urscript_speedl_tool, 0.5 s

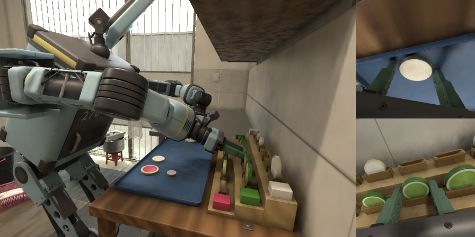R 219 232 584, 91 34 -25, -27 1 -96, 45. L 74 289 897, -25 94 -23, 69 1 -72, 63. Base. Camera 310, 1 21 98, 100 -3 0

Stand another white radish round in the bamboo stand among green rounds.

speedl(in_tool([-0.007, 0.000, -0.001, 0.00, 0.00, 0.00]), a=5) # right
rq_move(124) # right
speedl(in_tool([0.000, 0.001, 0.001, 0.00, 0.00, -0.01]), a=5) # left
rq_move(138) # left
set_base([0.000, 0.000, 0.000])
